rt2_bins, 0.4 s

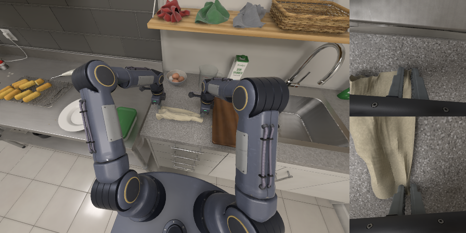R 542 -58 13, 0 0 -100, 100 0 0, 8. L 554 218 13, 0 0 -100, 100 1 0, 12. Base. Head 11 54. Camera 45 15 637, 58 12 -81, 20 -98 0

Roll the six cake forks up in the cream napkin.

0 125 128 128 128 128 128 255 125 128 128 128 127 128 243 128 128 128 128 128
